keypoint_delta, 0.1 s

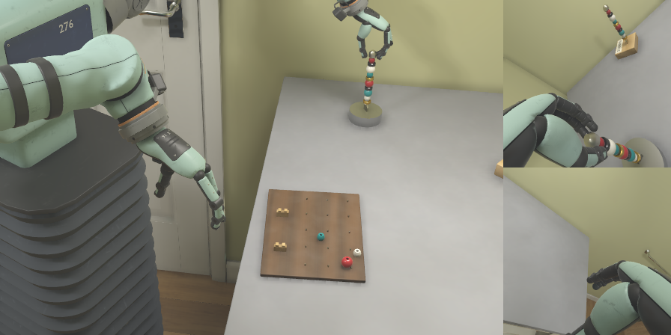R -82 566 681, 0 100 0, 84 0 -55, 81, tips 13 -10 103, 18 89 104, 3 90 105. L 282 695 1382, -1 100 0, -100 -1 -2, 20, tips 14 -23 104, 20 -55 105, 5 -55 105. Base. Camera 875, 0 60 80, 100 0 0

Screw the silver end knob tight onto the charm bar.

R501500500 L501499501503500481502499520t500500500i500499500m500500500 B500500500
